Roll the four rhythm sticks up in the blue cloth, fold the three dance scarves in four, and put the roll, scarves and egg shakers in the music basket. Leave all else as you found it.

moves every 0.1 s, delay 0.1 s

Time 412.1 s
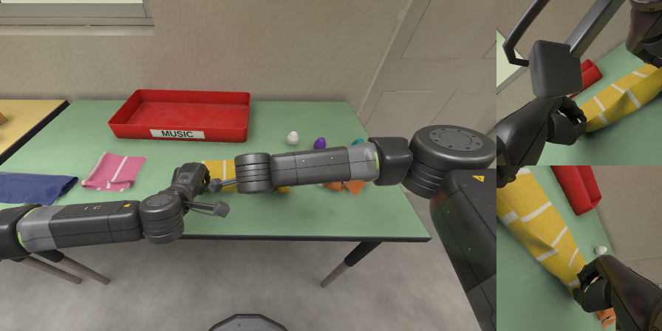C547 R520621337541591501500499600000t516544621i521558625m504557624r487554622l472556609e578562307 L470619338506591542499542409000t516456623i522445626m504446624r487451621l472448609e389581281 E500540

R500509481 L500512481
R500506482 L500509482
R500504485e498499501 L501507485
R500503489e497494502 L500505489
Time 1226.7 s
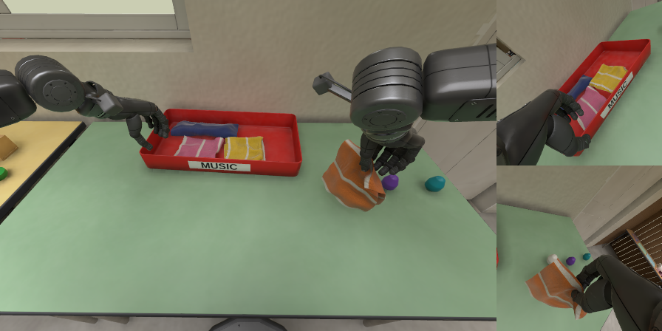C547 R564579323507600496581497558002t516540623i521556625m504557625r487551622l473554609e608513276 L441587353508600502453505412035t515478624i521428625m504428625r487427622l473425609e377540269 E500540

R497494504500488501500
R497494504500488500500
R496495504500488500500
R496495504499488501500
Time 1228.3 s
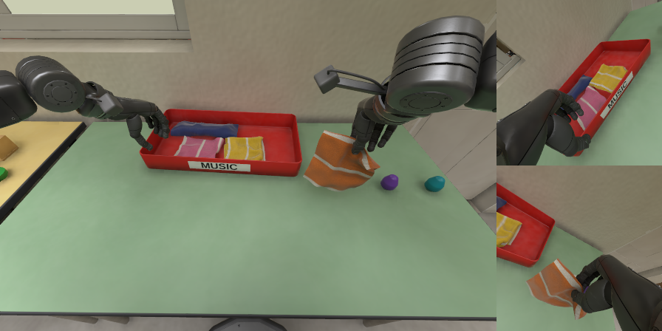C547 R557573330507600498534500594002t516540623i521556625m504557625r487551622l473554609e616518271 L441587353508600502453505412035t515478624i521428625m504428625r487427622l473425609e377540269 E500540

hold
hold
hold
hold
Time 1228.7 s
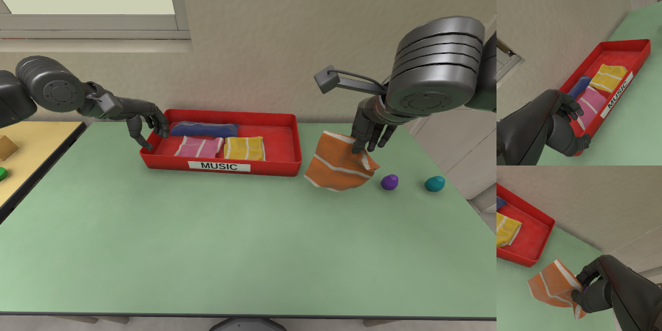C547 R557573330507600498534500594002t516540623i521556625m504557625r487551622l473554609e616518271 L441587353508600502453505412035t515478624i521428625m504428625r487427622l473425609e377540269 E500540

hold
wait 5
R496500504500498500500
R492500509500496499500
R488499513500495498500
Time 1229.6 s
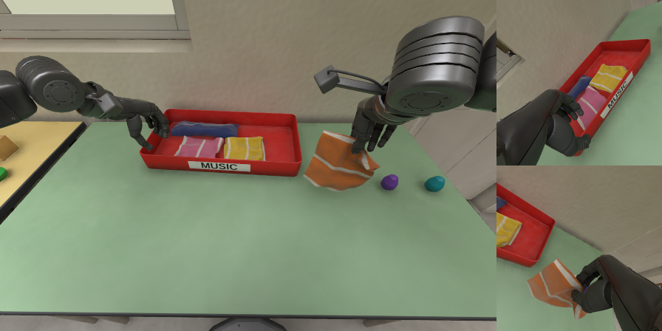C547 R557573331506600498534500594002t516540623i521556625m504557625r487551622l473554609e616518271 L441587353508600502453505412035t515478624i521428625m504428625r487427622l473425609e377540269 E500540

R485498516501495498500
R484498518502494497500
R484499520502493497500
R484499521501493497500
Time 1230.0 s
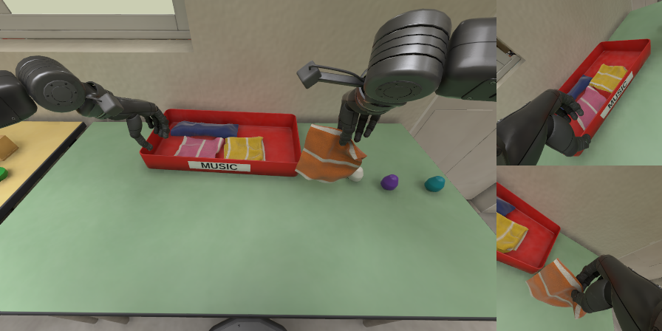C547 R551573338511599500525497597002t516540623i521556625m504557625r487551622l473554609e609516278 L441587353508600502453505412035t515478624i521428625m504428625r487427622l473425609e377540269 E500540

R484498521501493498500
R484499521502493498500
R485499522502493497500e483497512
R486500522502494497500
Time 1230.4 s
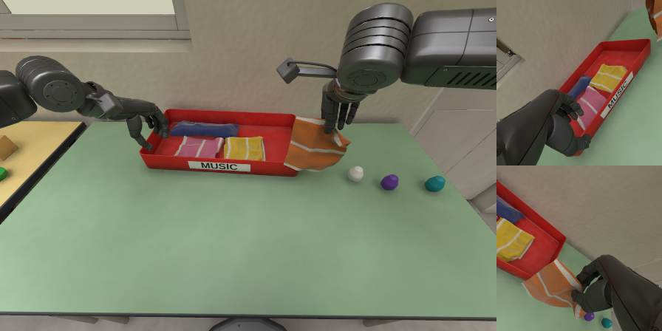C547 R545572346514599502517496598002t516540623i521556625m504557625r487551622l473554609e604516282 L441587353508600502453505412035t515478624i521428625m504428625r487427622l473425609e377540269 E500540

R487500522502495498500
R487501523502496498500
R487501523503497498500
R487501524503497499500
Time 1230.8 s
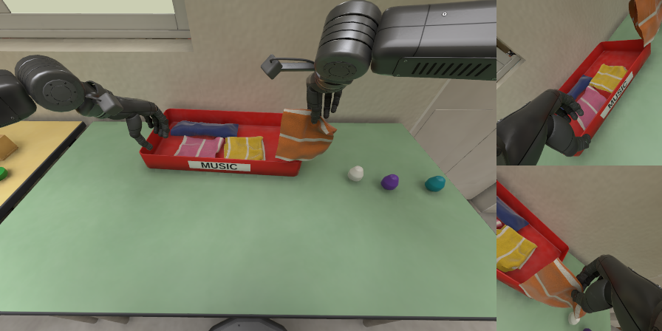C547 R540572355517598505509493599002t516540623i521556625m504557625r487551622l473554609e597516288 L441587352508600502453505412035t515478624i521428625m504428625r487427622l473425609e377540269 E500540

R488501524503497499500
R488501525502497499500e482502511
R488501525502497499500
R489501525503497499500
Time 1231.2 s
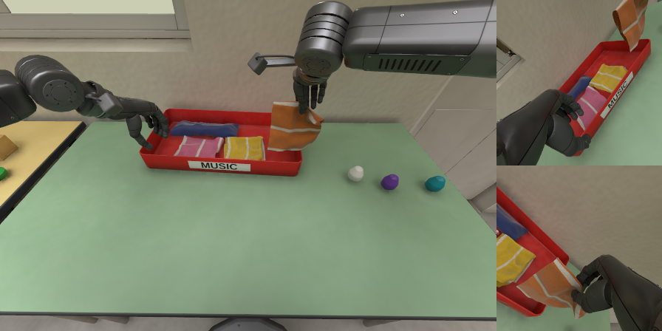C547 R534572366519598509505490599001t516540623i521556625m504557625r487551622l473554609e590518293 L441587352508600502453505412035t515478624i521428625m504428625r487427622l473425609e377540269 E500540

R490502525503497499500
R491502524503498498500t500504499
R491501524503498498500
R492501523503497499500
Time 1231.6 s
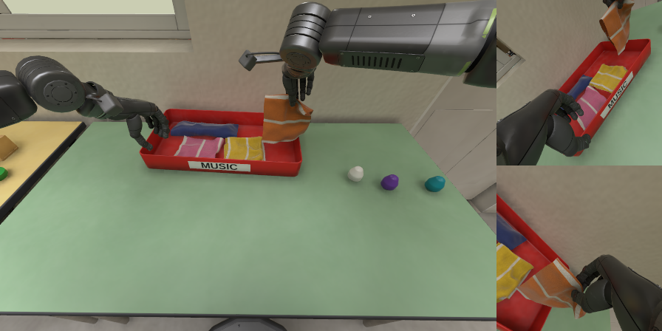C547 R530573377520597512501487599001t516540623i521556625m504557625r487551622l473554609e583520297 L441588353508600502453505412035t515478624i521428625m504428625r487427622l473425609e377540269 E500540

R493501522503497499500e484506508
R495503521503498499500i500497499m500498499e484505507
R496503521503498499500
R497503521503499499500
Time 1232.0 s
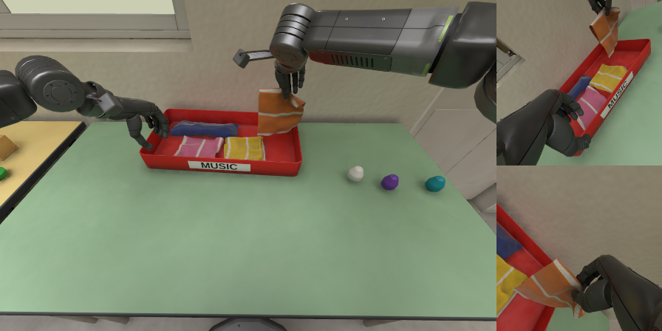C547 R527573386522596516497484599001t516540623i521556625m504557625r487551622l473554609e576523301 L441587352508600502453505412035t515478624i521428625m504428625r487427622l473425609e377540269 E500540

R497504521503499500500
R497505521504499500500
R498507520504500500500
R498507519504500500500
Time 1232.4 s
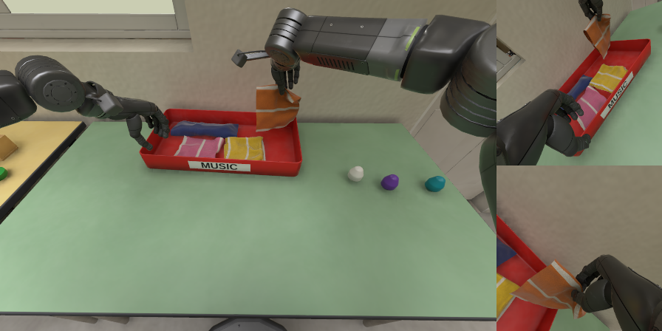C547 R526575395522595520496480598001t516540623i521556625m504556625r487551622l473554609e570527304 L441587353508600502453505412035t515478624i521428625m504428625r487427622l473425609e377540269 E500540

R498508518504500500500
R499508515504499499500
R499509512
R500509509503500500500
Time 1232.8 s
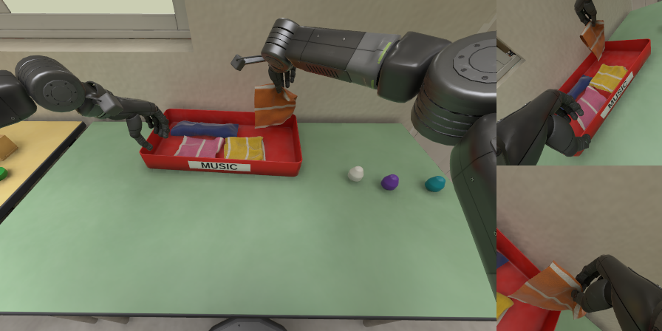C547 R524578403523594525495476597001t516540623i521556625m504556625r487551622l473554609e565532306 L441587352508600502453505412035t515478624i521428625m504428625r487427622l473425609e377540269 E500540

R500510506503500500500
R501511504
R501513503e496506502
R501514503501500500500e496504501
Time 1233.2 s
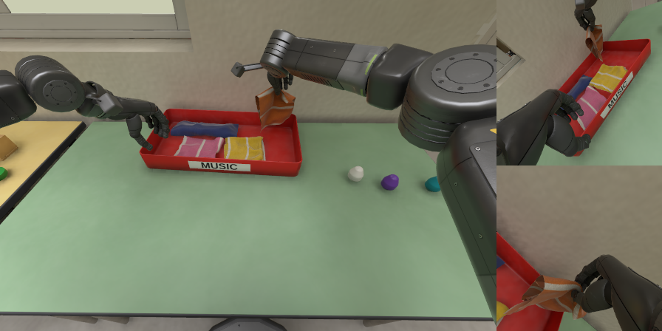C547 R524582407523593528495473596001t516540623i521556625m504556625r487551622l473554609e563536307 L441587352508600502453505412035t515478624i521428625m504428625r487427622l473425609e377540269 E500540

R500514502e497505501
R500515501501500500500
R501514500
R501512500
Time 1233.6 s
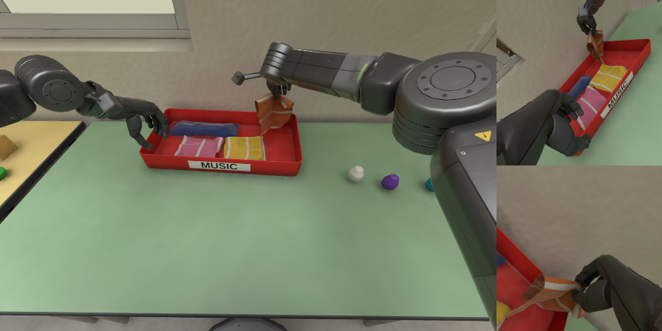C547 R524587408523593528495472596001t516540623i521556625m504556625r487551622l473554609e562538308 L441587352508600502453505412035t515478624i521428625m504428625r487427622l473425609e377540269 E500540

R501508500
R501504499
hold
R501501499
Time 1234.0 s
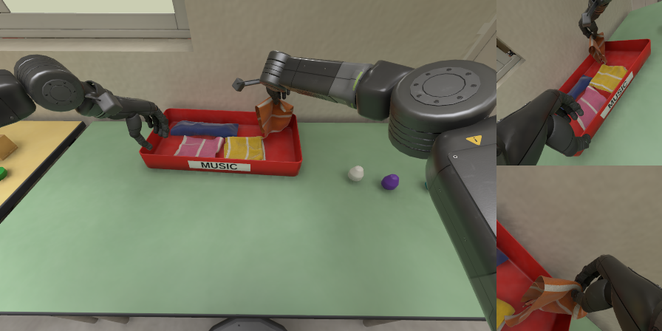C547 R524591408523593529495472596001t516540623i521556625m504556625r487551622l473554609e562540308 L441587352508600502453505412035t515478624i521428625m504428625r487427622l473425609e377540269 E500540

hold
hold
hold
hold
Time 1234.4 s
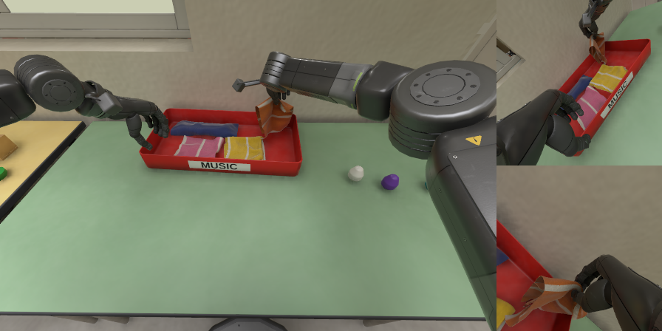C547 R524591408523593529495472596001t516540623i521556625m504556625r487551622l473554609e562540308 L441587352508600502453505412035t515478624i521428625m504428625r487427622l473425609e377540269 E500540

hold
hold
hold
hold
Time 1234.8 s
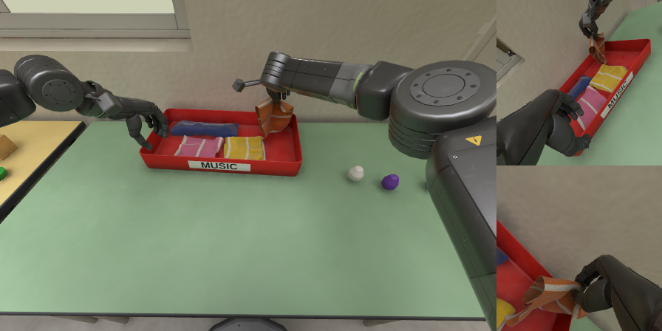C547 R524591408523593529495472596001t516540623i521556625m504556625r487551622l473554609e562540308 L441587352508600502453505412035t515478624i521428625m504428625r487427622l473425609e377540269 E500540

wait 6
R501498498498500501500
R502496496495500502500
R503494495493499503500
R503494494491499504500
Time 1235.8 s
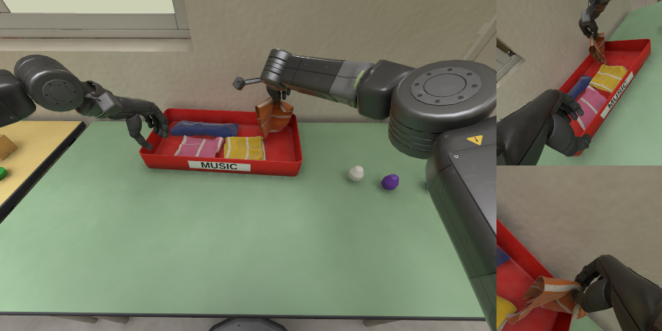C547 R524590407522595524495476597001t516540623i521556625m504556625r487551622l473554609e562539308 L441587352508600502453505412035t515478624i521428625m504428625r487427622l473425609e377540269 E500540

R503494493490499504500
R502495491489499504500
R502496491489500504500
R503497490488500504500
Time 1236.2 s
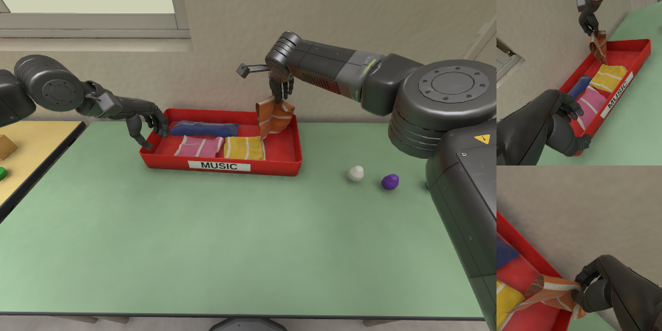C547 R525588404517598513495488599001t516540623i521556625m504556625r487551622l473554609e562539308 L441587352508600502453505412035t515478624i521428625m504428625r487427622l473425609e377540269 E500540

R503498490488500504500
R503498489488500503500
R502499488489500503500
R501499488489500503500
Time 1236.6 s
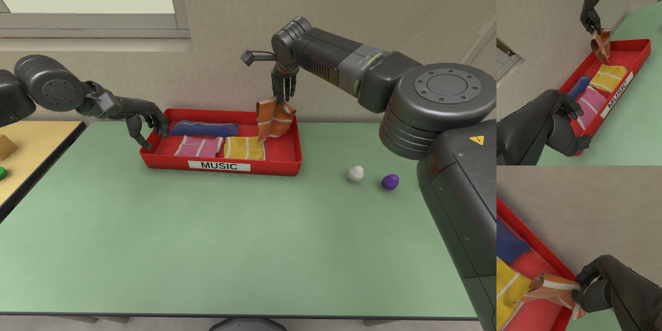C547 R526587400512599496495504600001t516540623i521556625m504556625r487551622l473554609e560540308 L441587352508600502453505412035t515478624i521428625m504428625r487427622l473425609e377540269 E500540

R502500489489501503500
R502500489490501503500
R502500490492500502500
R502500492494500501500
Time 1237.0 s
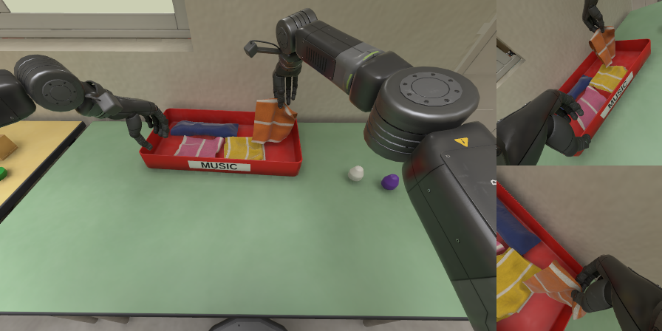C547 R526587395507598482495519598001t516540623i521556625m504556625r487551622l473554609e555542308 L441587352508600502453505412035t515478624i521428625m504428625r487427622l473425609e377540269 E500540

hold
hold
hold
hold
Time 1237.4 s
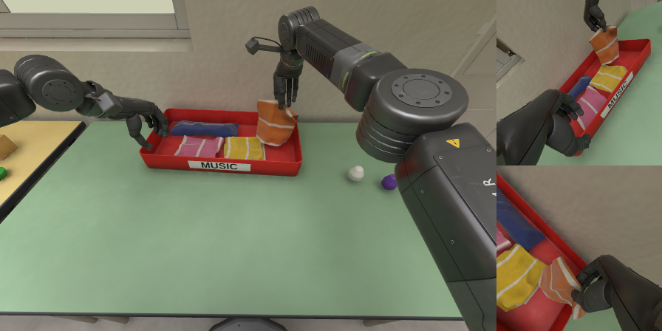C547 R526587393506597476495524597001t516540623i521556625m504556625r487551622l473554609e553542308 L441587352508600502453505412035t515478624i521428625m504428625r487427622l473425609e377540269 E500540

hold
hold
hold
hold
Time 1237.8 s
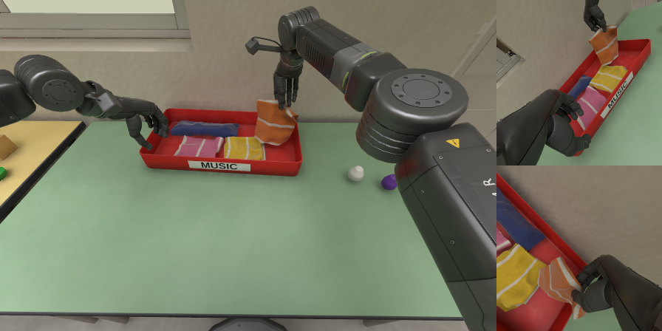C547 R526587393506597476495524597001t516540623i521556625m504556625r487551622l473554609e553542308 L441587352508600502453505412035t515478624i521428625m504428625r487427622l473425609e377540269 E500540

hold
R501500499500500501500
hold
hold
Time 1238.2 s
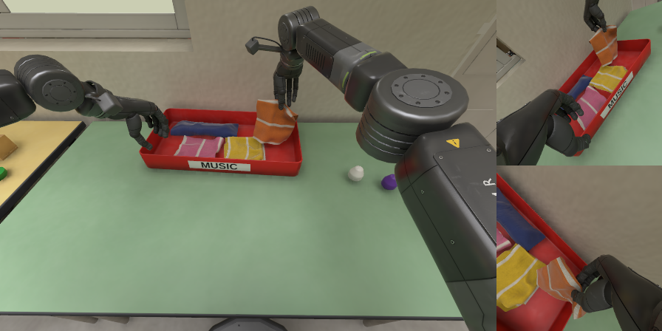C547 R526587393506597476495524597001t516540623i521556625m504556625r487551622l473554609e553542308 L441587352508600502453505412035t515478624i521428625m504428625r487427622l473425609e377540269 E500540

hold
hold
hold
hold
